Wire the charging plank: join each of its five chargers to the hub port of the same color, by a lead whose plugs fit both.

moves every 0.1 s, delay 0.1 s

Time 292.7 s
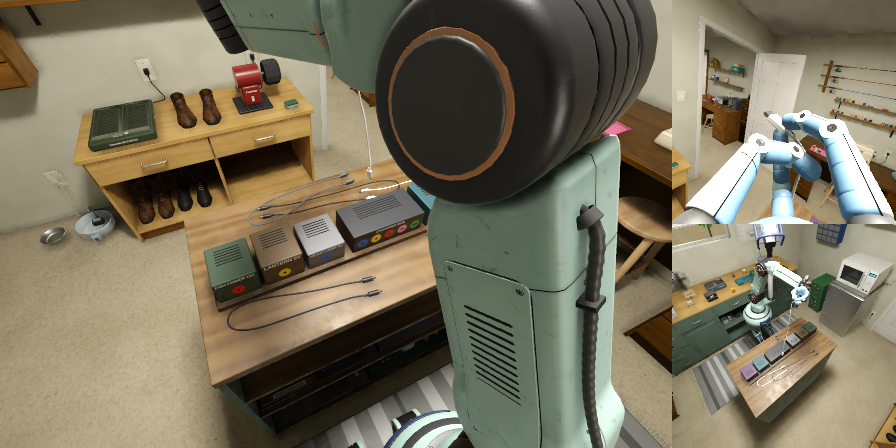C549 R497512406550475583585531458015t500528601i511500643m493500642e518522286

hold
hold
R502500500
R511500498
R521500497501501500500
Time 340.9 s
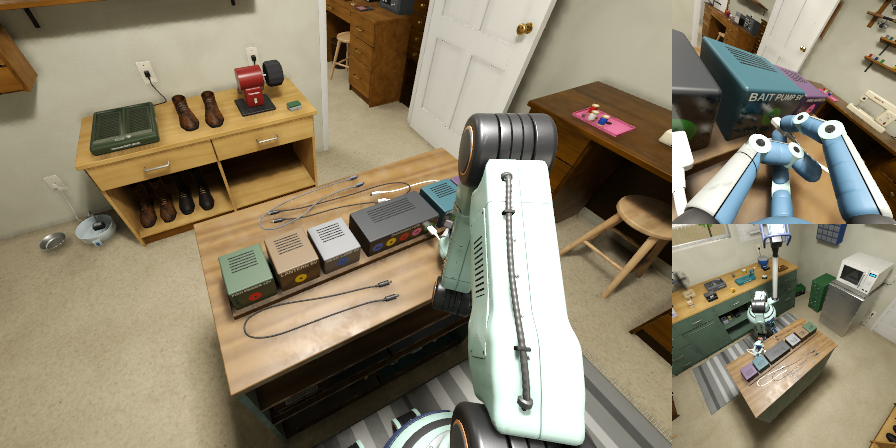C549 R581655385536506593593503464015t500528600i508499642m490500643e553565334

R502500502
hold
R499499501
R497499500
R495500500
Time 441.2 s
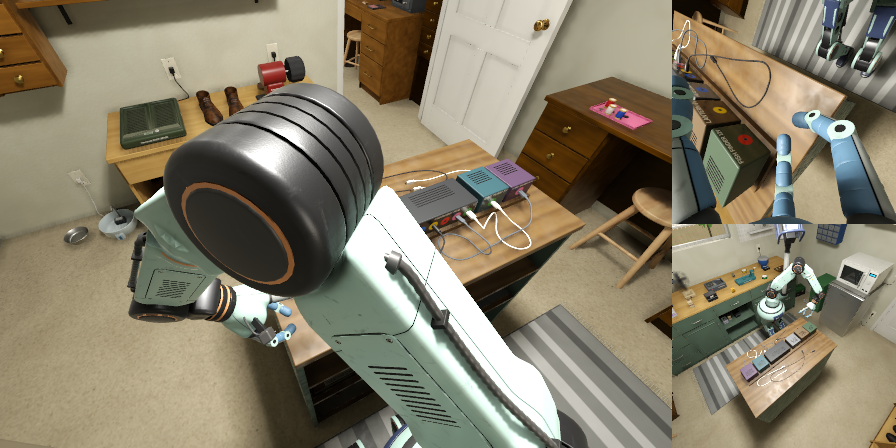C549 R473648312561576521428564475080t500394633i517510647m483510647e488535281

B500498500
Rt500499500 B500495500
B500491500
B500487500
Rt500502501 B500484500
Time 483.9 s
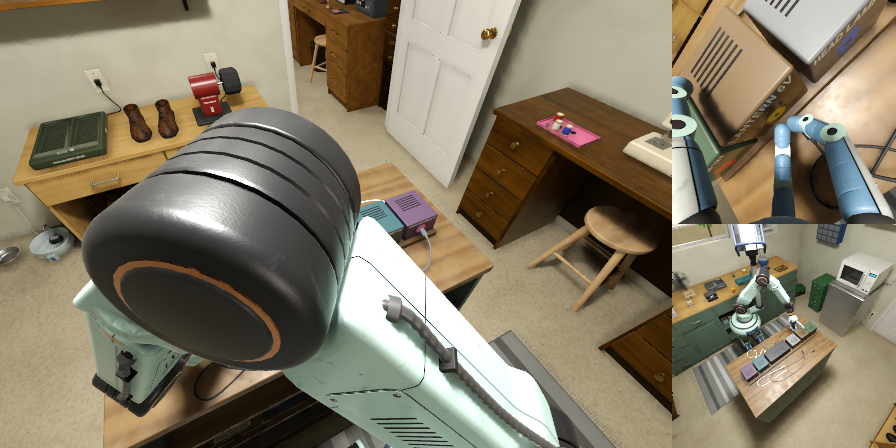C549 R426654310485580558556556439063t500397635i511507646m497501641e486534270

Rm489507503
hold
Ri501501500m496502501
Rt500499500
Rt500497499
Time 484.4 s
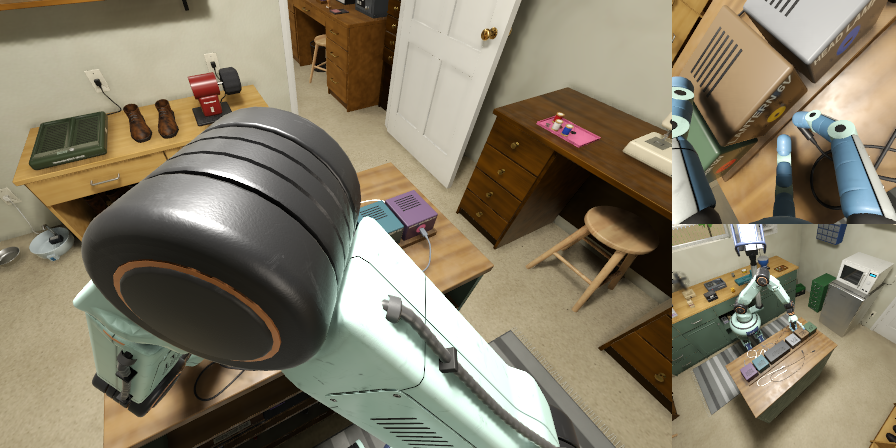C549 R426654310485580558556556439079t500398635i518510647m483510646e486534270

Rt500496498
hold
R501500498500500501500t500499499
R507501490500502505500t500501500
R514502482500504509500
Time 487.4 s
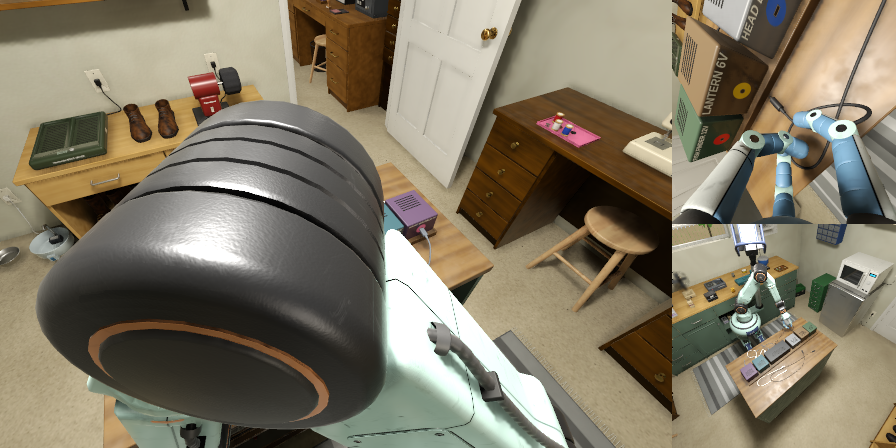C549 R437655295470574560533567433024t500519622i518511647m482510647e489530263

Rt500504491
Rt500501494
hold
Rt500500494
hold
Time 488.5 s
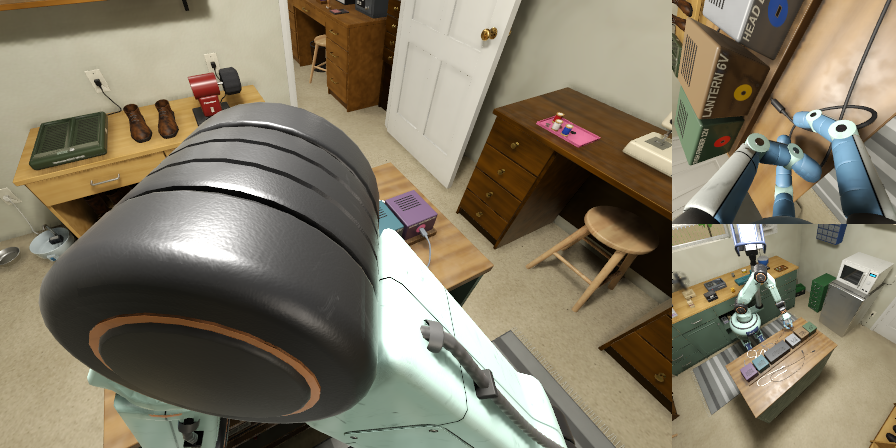C549 R436656297471574560532567433030t500528601i518511647m482510647e488530264

R490504515500503500500
R490504515500503500500
R490506515500503500500
R492510512
R495512508
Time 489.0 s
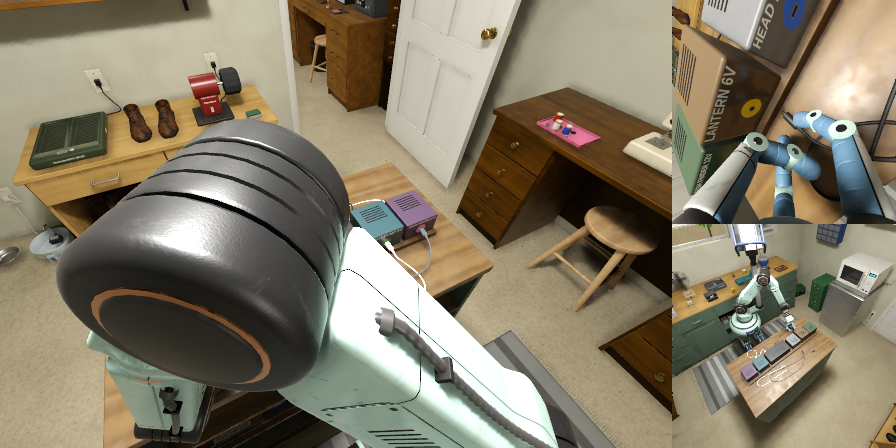C549 R430659305475575562528567431030t500528602i518511647m482510647e484534267

R498507503
hold
R500500500
Rt500501500
R500501500
R500502500
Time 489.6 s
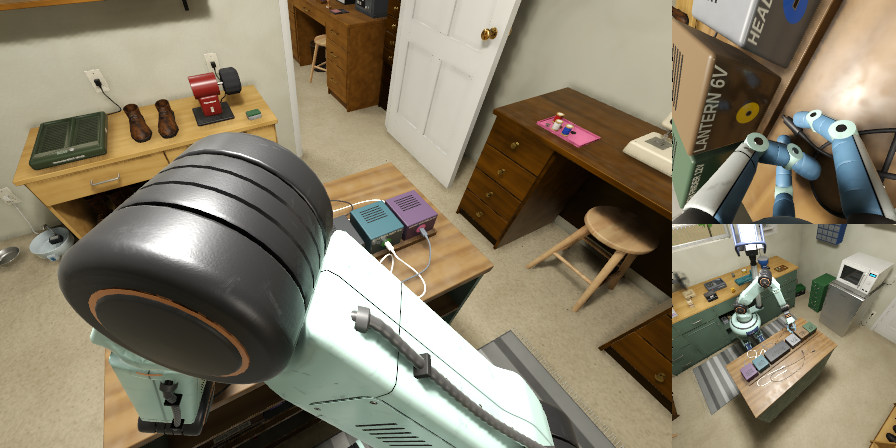C549 R430661307475574562528567431030t500528602i518511647m482510647e482537269

R500503499
R500504499
R500504500
R500503501
R500503500
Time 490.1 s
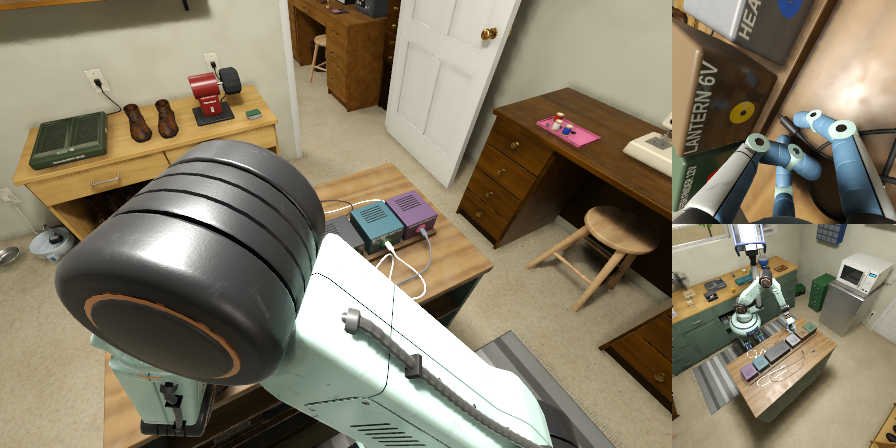C549 R430663307475574562528567431031t500529602i518511647m482510647e481538269

R500503500
R500504500
R501504500
R500499500m500502500
Ri501504500m500505501
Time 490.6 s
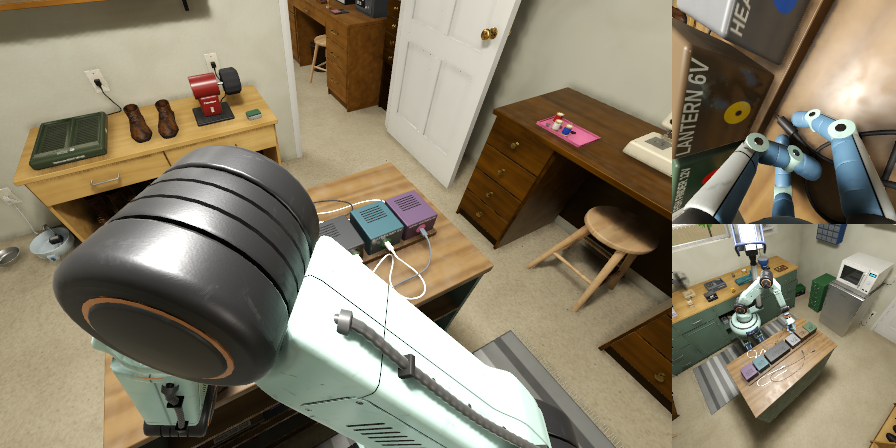C549 R430664306475574562528567431029t500529602i518509646m482508646e479539269

Ri501503500
Ri501501500m499501500
Ri500499500m499501501
R500501500i500498501m499500501
Rm498500501
R500502500
R500503501i500500499m498501501
R500500500i500502499m498502501
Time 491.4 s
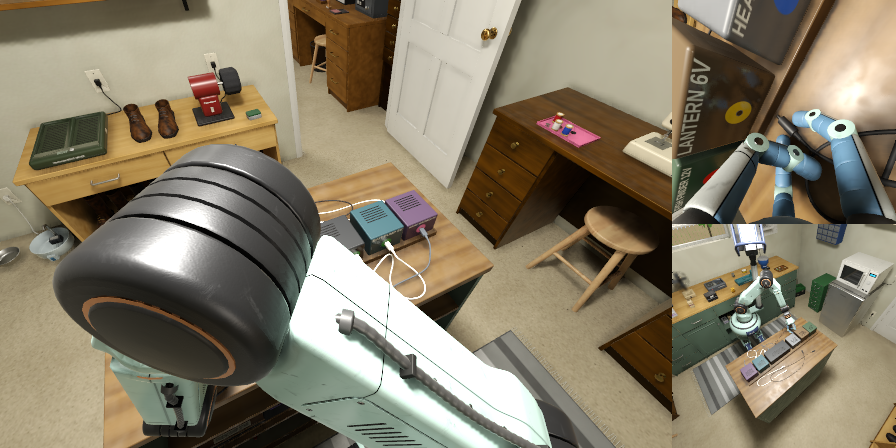C549 R429664306475574562528567431030t500529602i518509647m482509646e480539269

Ri500504500m498504502
Ri500502500m498506501
Rm499506501
Ri501499501m499507501
hold
Rm500507501
R500502500
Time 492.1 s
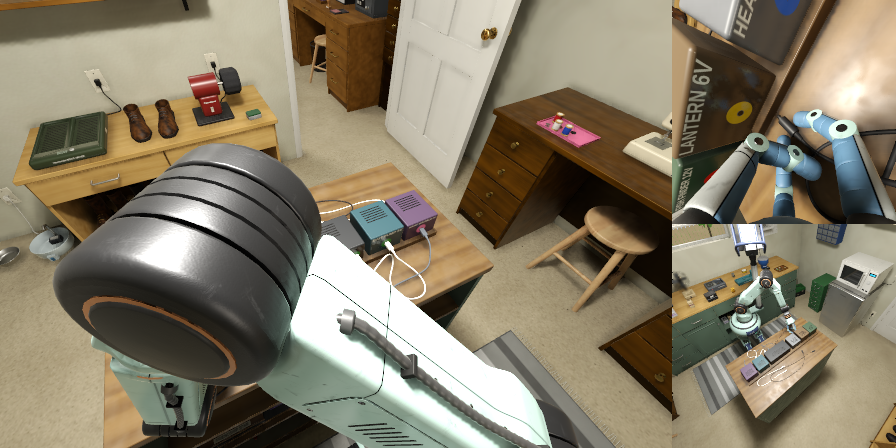C549 R429664306475574562528567431031t500529602i519510647m482511647e480539269

R500503500
Ri499501499
hold
Ri498502499
Ri500501500m498508502
Ri495497500m498506502
Ri492494501m510497501
Ri492494501
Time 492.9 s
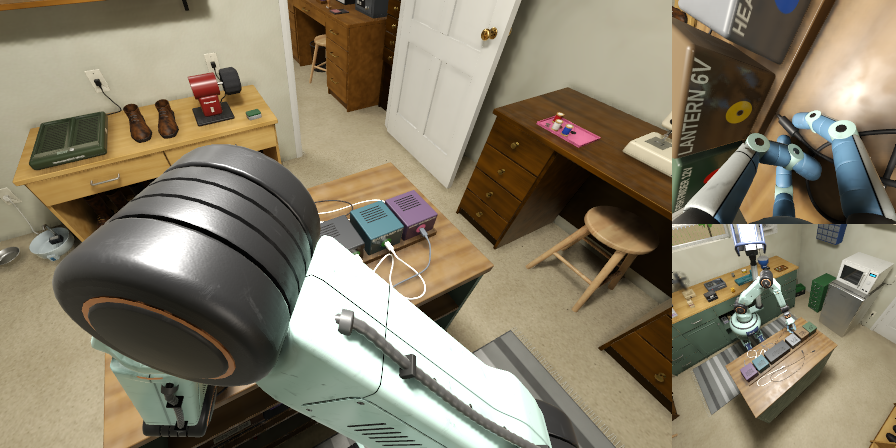C549 R429664306474574562528567431029t500529602i516510646m482510646e480539269

R501502501i494496500
Rm506500500
Ri493499497m507500499
Ri491500495m507500499
Ri489500494
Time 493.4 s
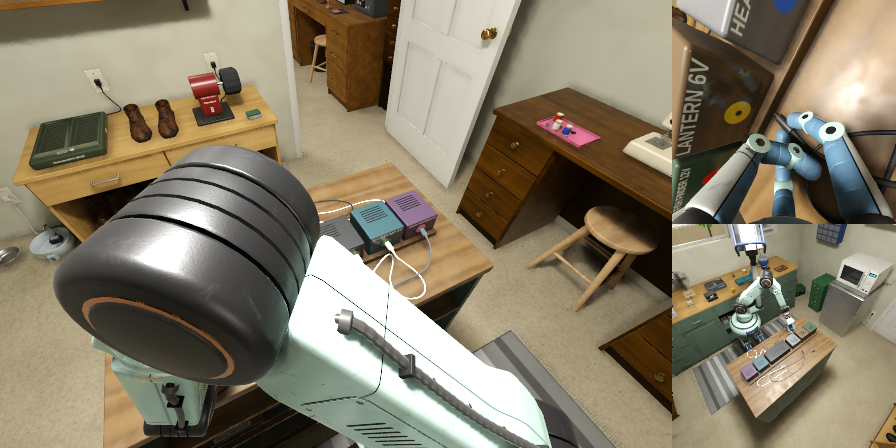C549 R430664306475574562528567431020t500529602i513505648m489506648e480539269

Ri488501493
Ri486501493
Ri485500493
hold
hold
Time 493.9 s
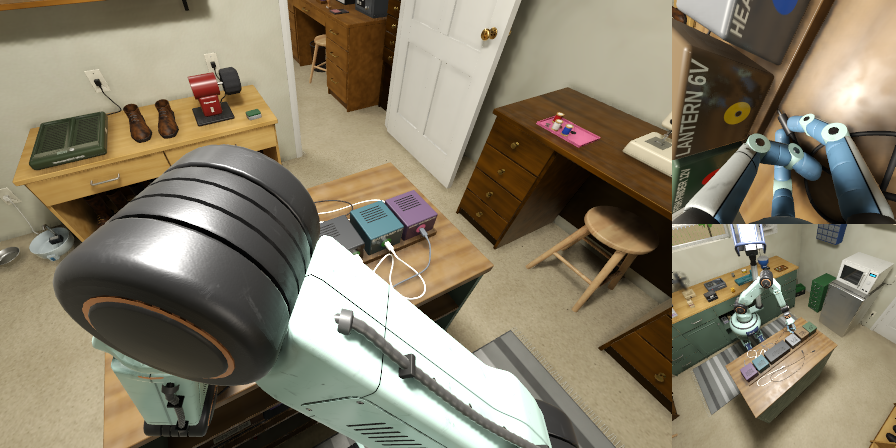C549 R430664307475574562528567431020t500529602i510508646m488504649e480539269

hold
Rt500499498i487490491m511497493
Rt500499499i484489489m514495493
Ri485490489m514496492
Ri487498493
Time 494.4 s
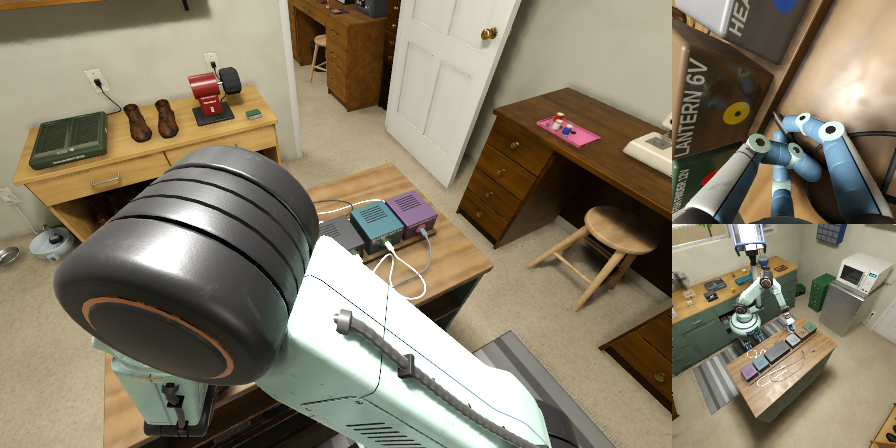C549 R430665307475574562528567431017t500528601i508501643m486503648e480539269

Rt500500501i488501494m515497492
Ri488503495m515496493
Rm515495492
hold
hold
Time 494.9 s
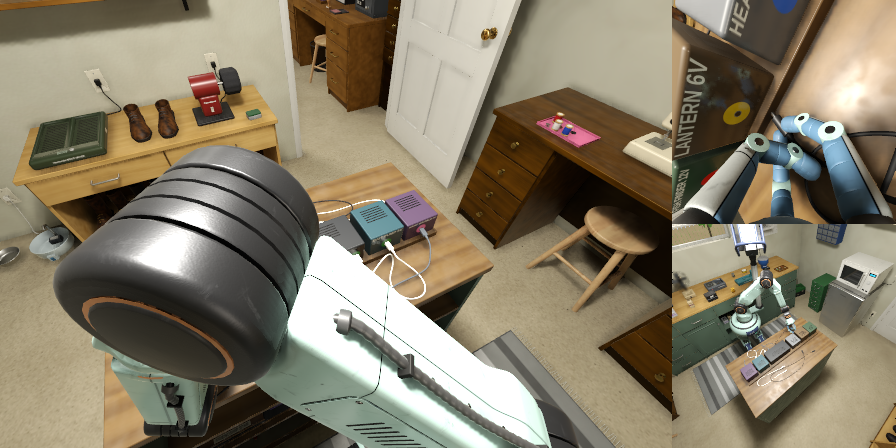C549 R430665307475574562528567431017t500528602i508501643m486503648e479539269

Rt500500499i484495488m516496491
Ri483494488m517496491
Rt500500499i484495489
hold
Ri484498490
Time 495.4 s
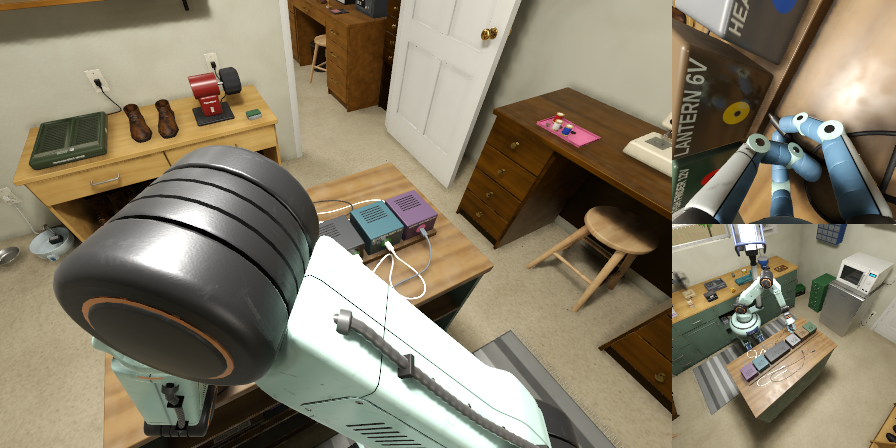C549 R430665306475574562528567431017t500528601i507498641m486502647e479539269

Rt500500501
hold
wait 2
R501497497501498500500
R503493494501497500500
R503489494501497500500
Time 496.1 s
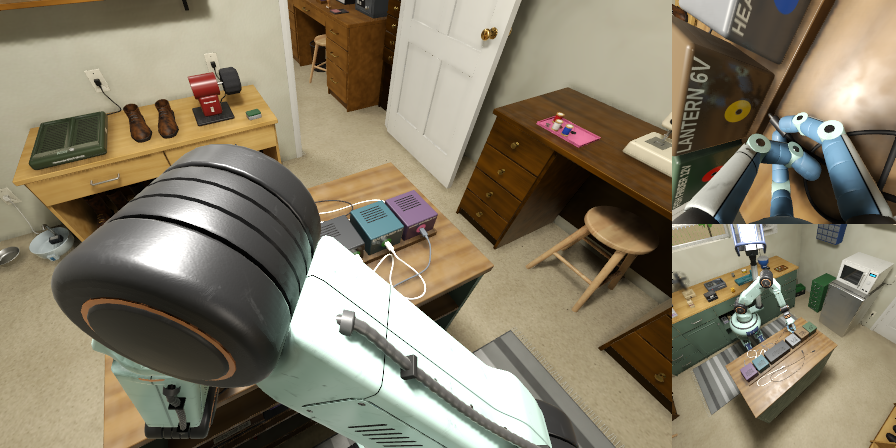C549 R430664305474574562529567432017t500528602i507498641m486502647e480539269

R502488496502497500500
R501488498502497500500
R500487500501498501500
R499488502501498500500
R498490504501498500500
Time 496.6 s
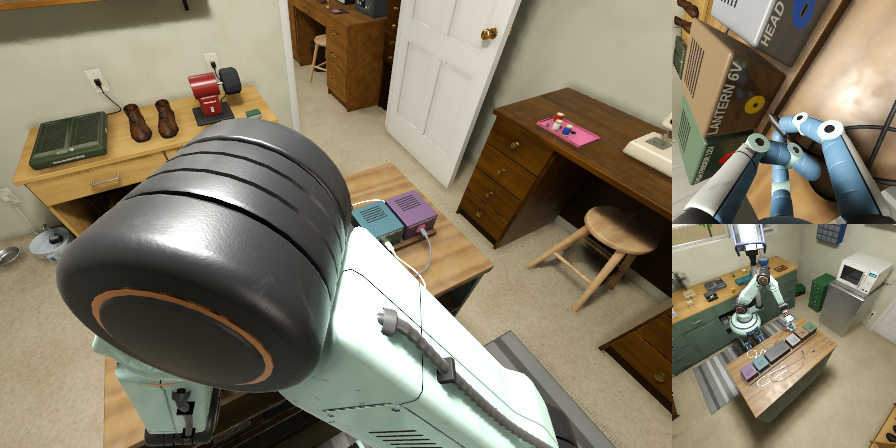C549 R431657304470572562532569435017t500528602i507498641m486502647e485534267

R498494503
hold
hold
hold
R500500501498499500500
R499500503495498499500
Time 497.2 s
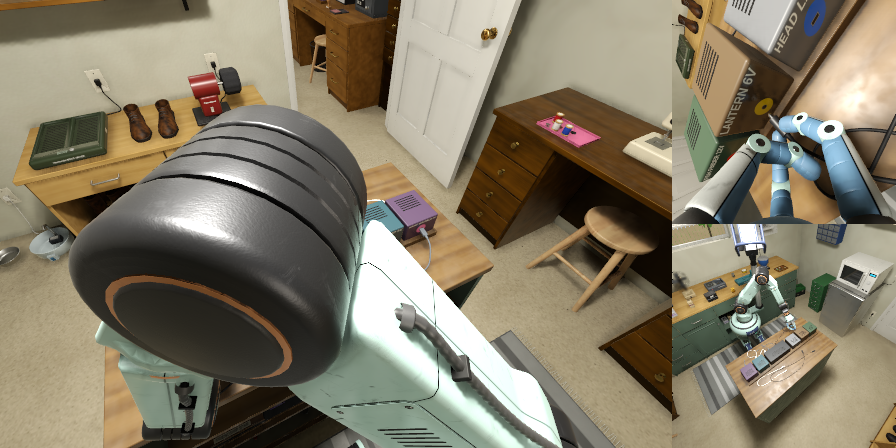C549 R430655305469572563533570436017t500528602i507498641m486502647e487532267

R499501505493498498500
R498501506493498498500
R498500504495498499500
R498499503
R499500502
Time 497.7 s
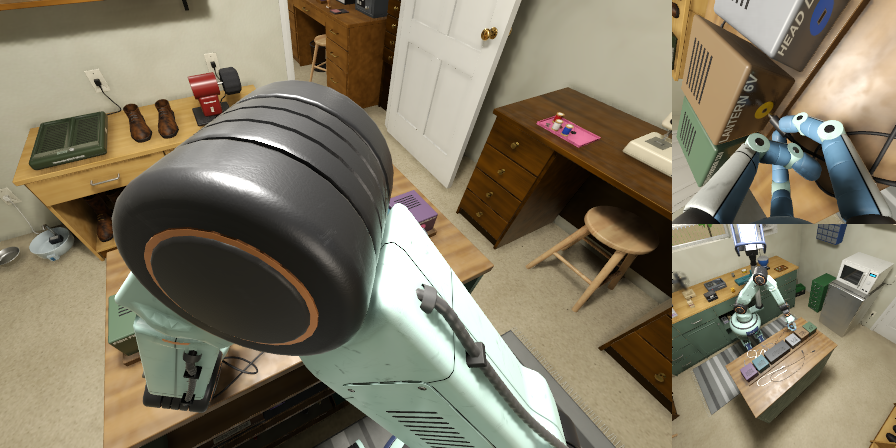C549 R429655307469578554537562431017t500528602i507498641m486502647e490531271

hold
R499500501
R499500502
R499500502
hold
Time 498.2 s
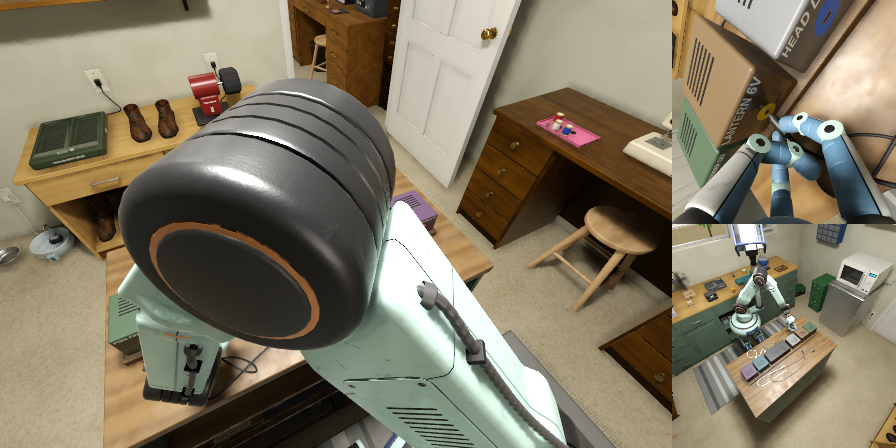C549 R429655308469579553537562431017t500528602i507498641m486502647e490531271

R500500501
R499500502
R499500502
R499500502
R500500500
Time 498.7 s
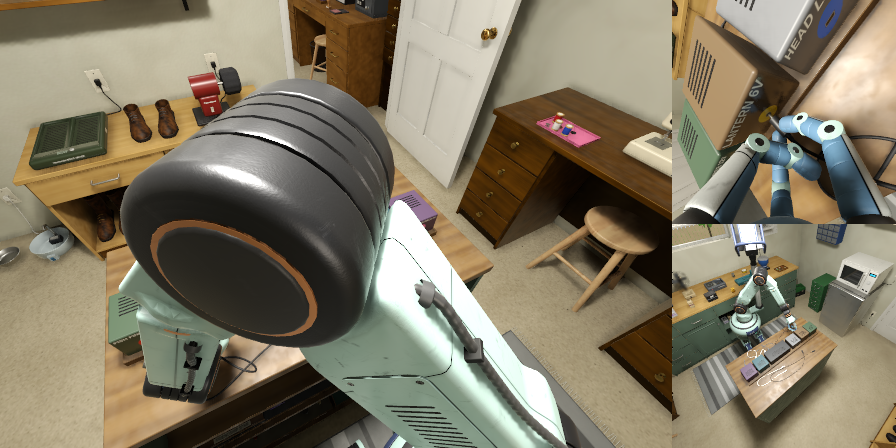C549 R428655309469579553537562431017t500528602i507498641m486502647e490531272

hold
hold
hold
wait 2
R501499499
R501499498500501500500
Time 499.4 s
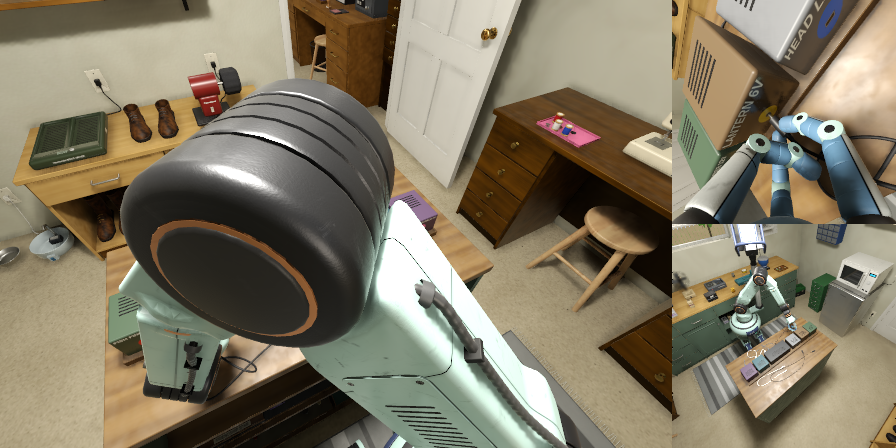C549 R428655309469579553537562431017t500528602i507498641m486502647e490531272

R500499498500502500500
R500499499500502500500
R500499500
R499499501
R499500502
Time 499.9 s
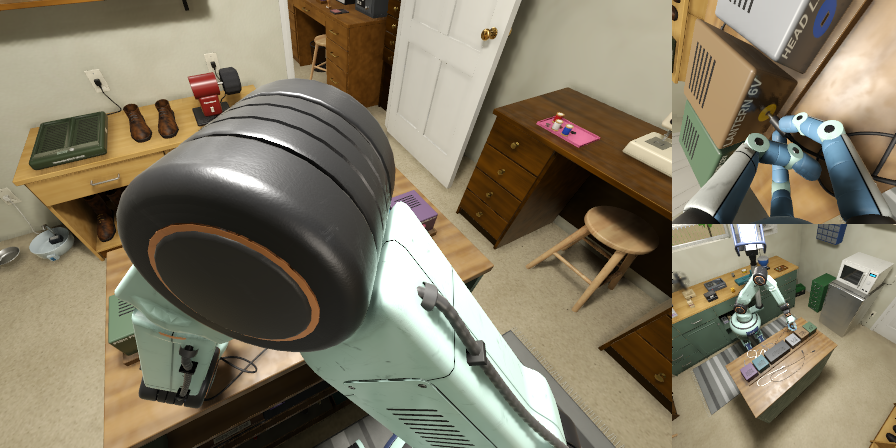C549 R429655308470579554536562430017t500528602i507498641m486502647e490531271

R499500502
hold
R500499501
R499500501
hold
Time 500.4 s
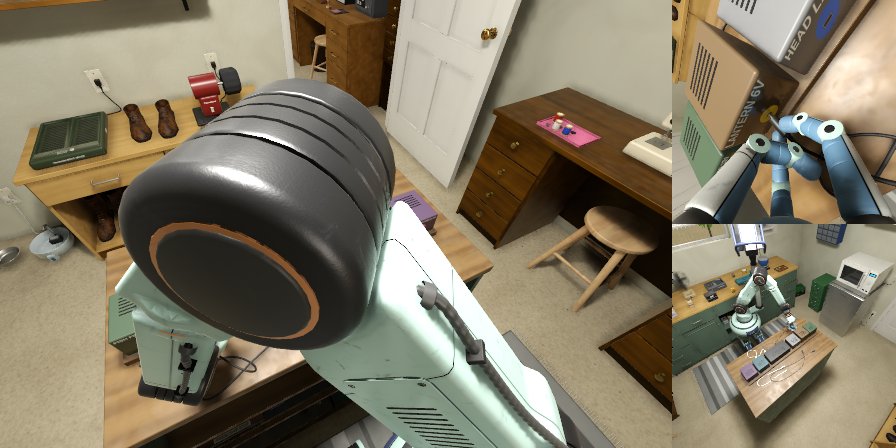C549 R428655309470579554536562430017t500528602i507498641m486502647e490531271

R499501501
R500502501
hold
R501500501
R500497501
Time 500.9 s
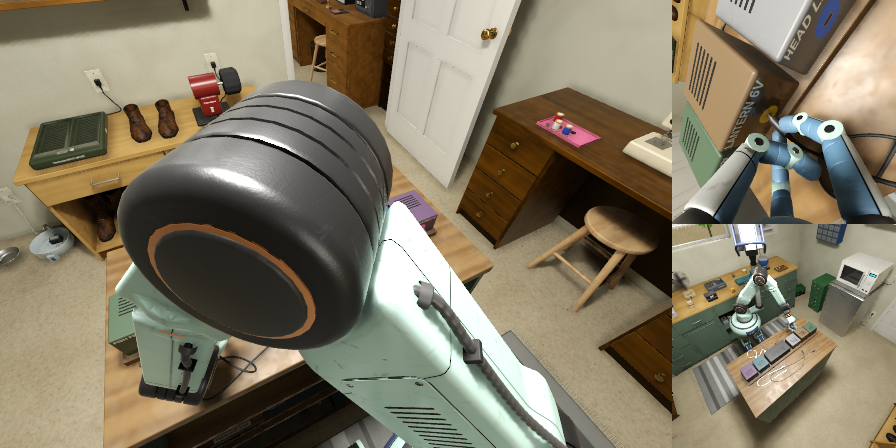C549 R428655309470579554536562430017t500528602i507498641m486502647e490531271

R499496501
R499497501
R498499502
R498503502
R499505502
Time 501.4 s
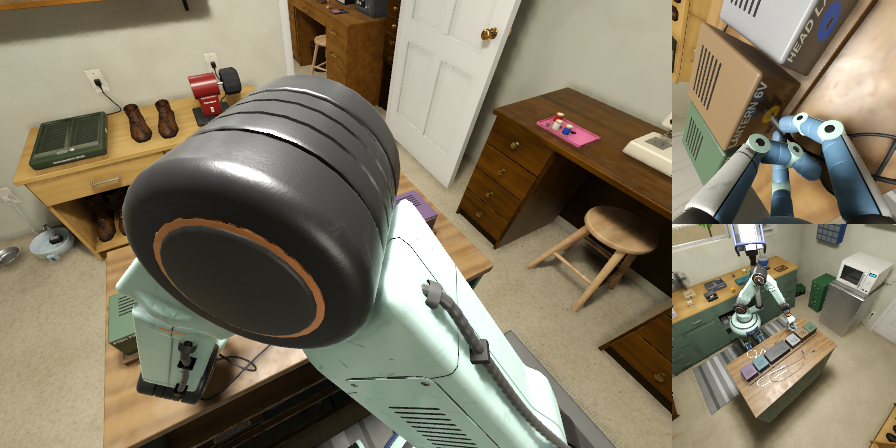C549 R428654309470579554536562430017t500528602i507499641m486502647e490530271

R499504502
R498501502
R498498502
R498496503
R499498503
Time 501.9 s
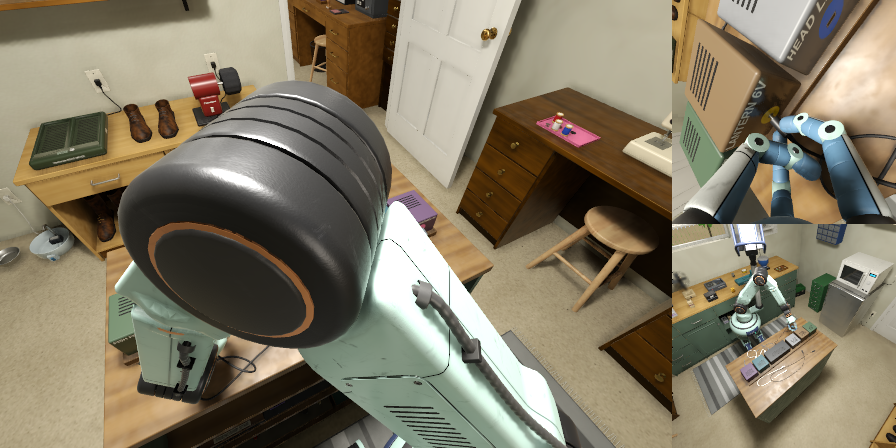C549 R428655310470579554536562430017t500528602i507499641m486503647e490531272

R499501503
hold
hold
hold
hold
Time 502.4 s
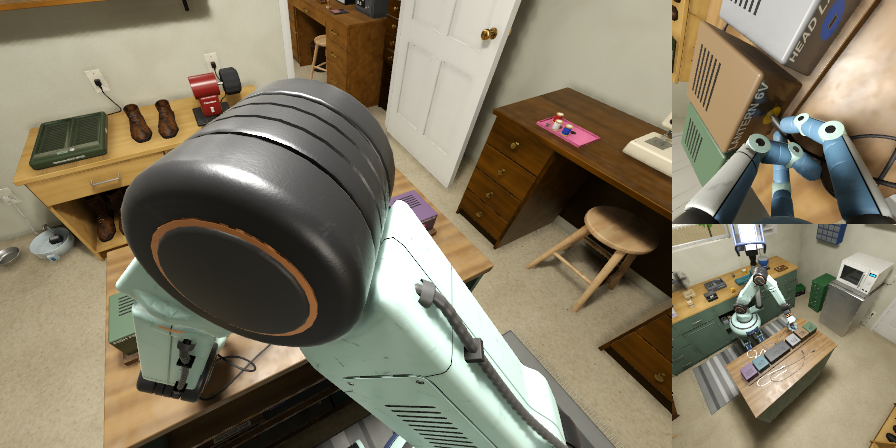C549 R428654310470579554536562430017t500528602i507500641m486503647e490531272

hold
R500499503
hold
R500501504
R500503504
R499503503
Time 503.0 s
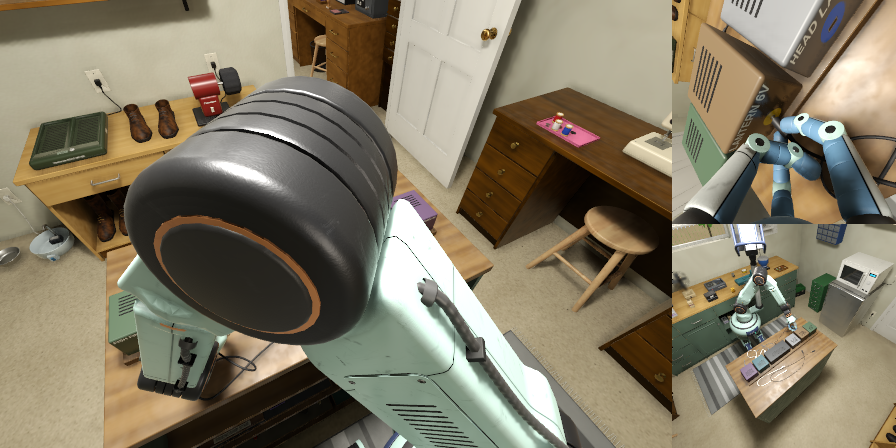C549 R428654310470579554536562430017t500528602i507500641m486504648e490531272

R498502503
R497499503
R497497503
hold
R498499504
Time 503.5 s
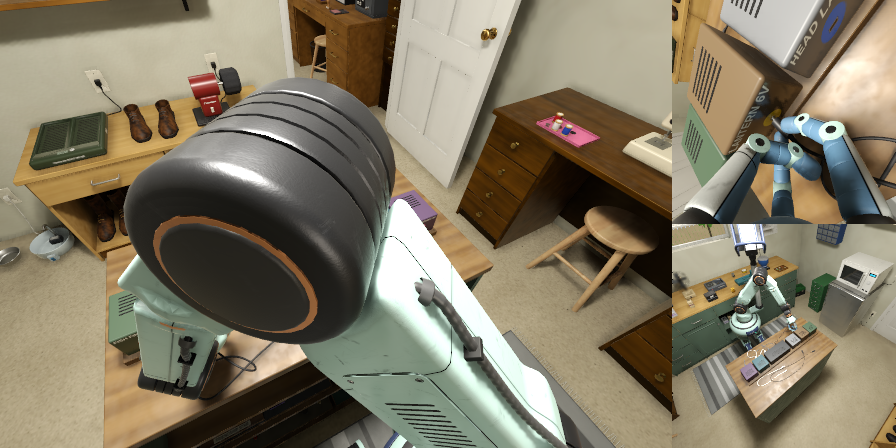C549 R428654311470579554536562430017t500528602i507501642m486505648e490531272

R499502504
R500504504
hold
R498501504
R497499504
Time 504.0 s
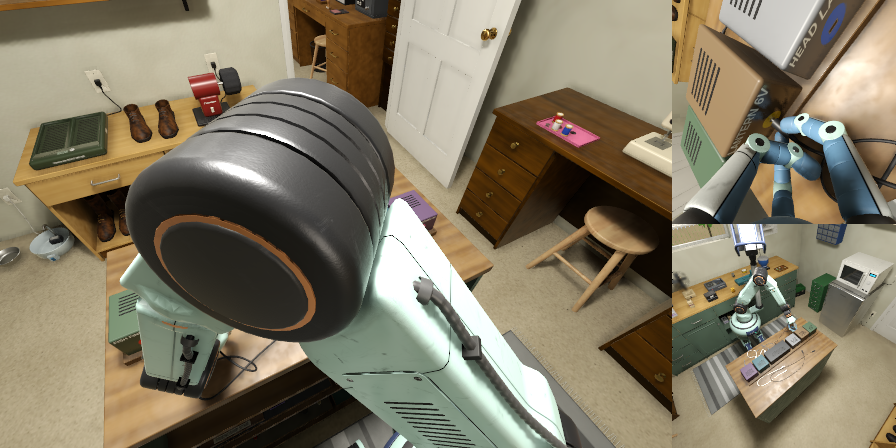C549 R428655311470579554536562430017t500528602i507500641m486505648e490531273

R497497503
R496497503
hold
R498502504
R498504505
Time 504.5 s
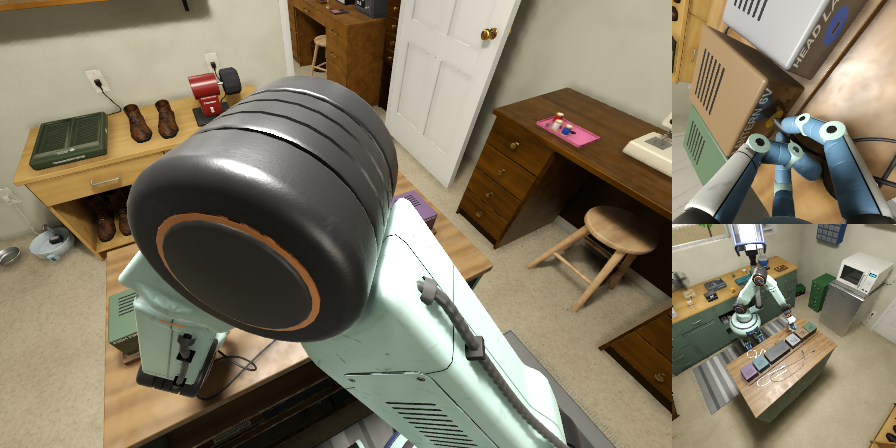C549 R427654311470579554536562430018t500528602i508501642m486506648e490531272

R498503504
R498500503
R498499502
R499500501
R499500501
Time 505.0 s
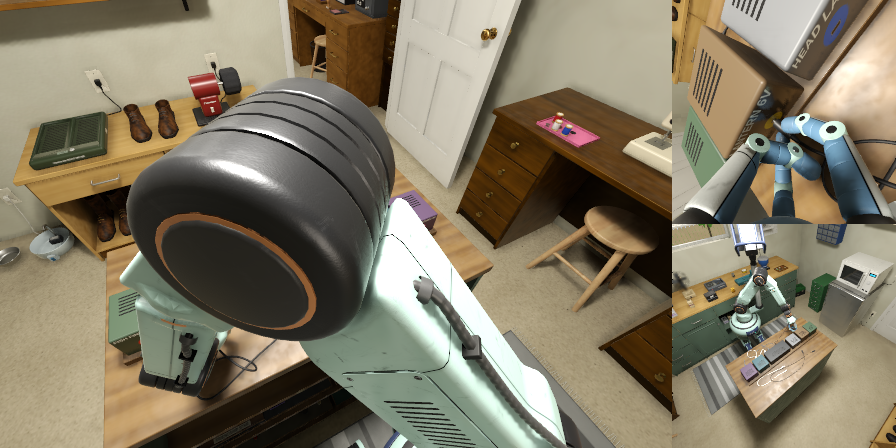C549 R428654311470579554536562430018t500528602i508501642m486507648e490531273

R499500501
hold
hold
hold
R498500502
R497498503
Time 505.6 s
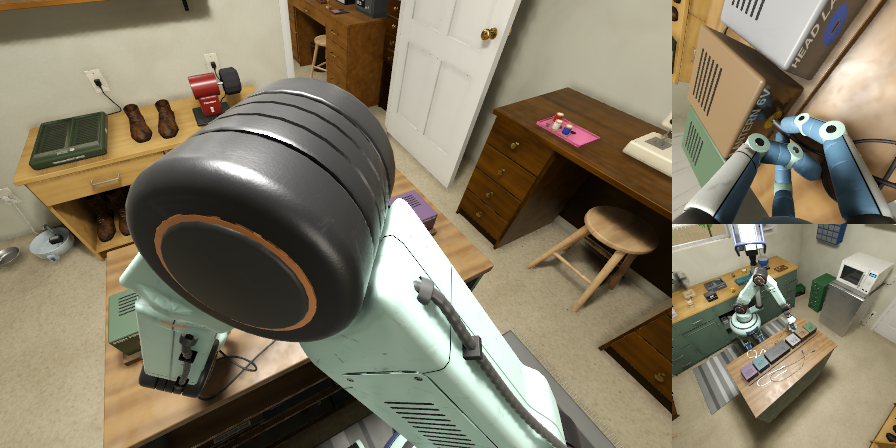C549 R428655311470579554536562430018t500528602i508500641m486506648e490531272

R496496503
hold
hold
R497501503
R497503504
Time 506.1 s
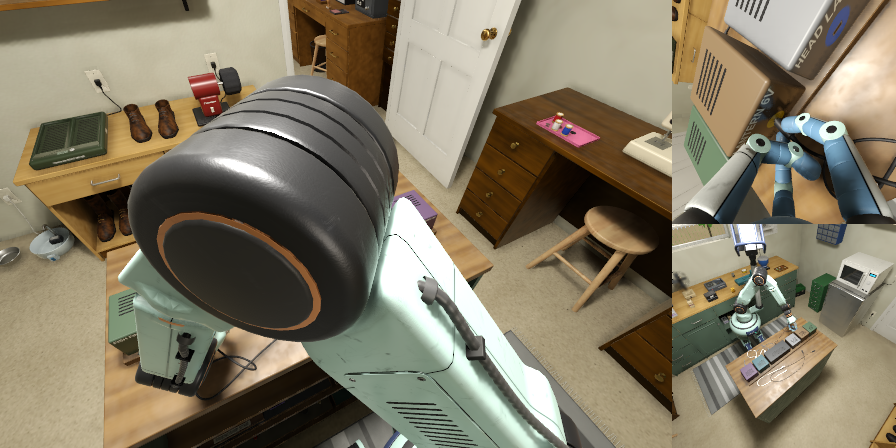C549 R427654311470579554536562430018t500528602i508501642m487507648e490531272

R497503504
hold
R496499504
R496497504
R497497504
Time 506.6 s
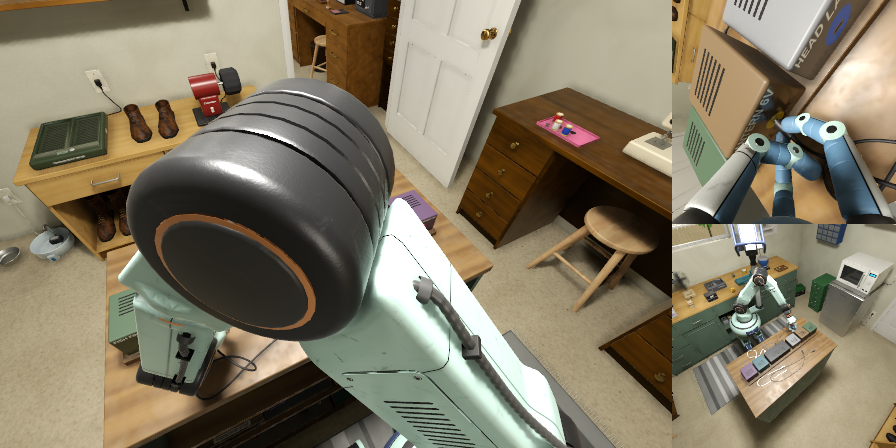C549 R427654312470579554536562430018t500528602i508502642m487507648e490531273

hold
R497501505
R498503505
R497503504
hold
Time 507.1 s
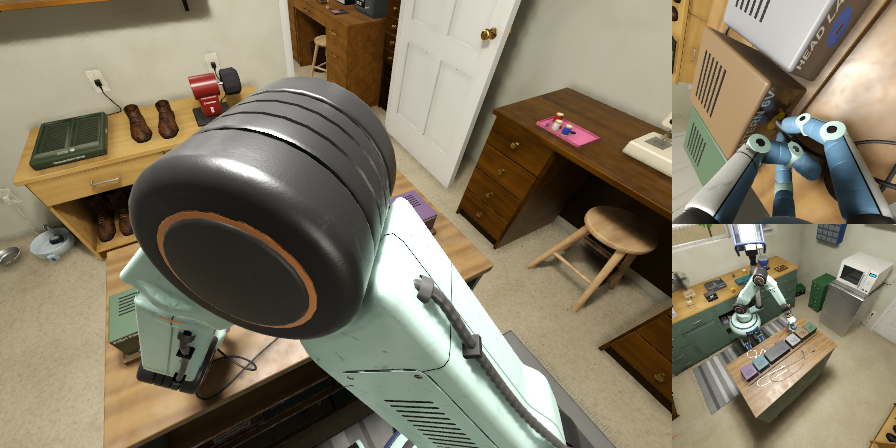C549 R427654312470579554536562430018t500528602i508501642m487507648e490531273

R497500504
R497499504
R497499502
R498499501
hold
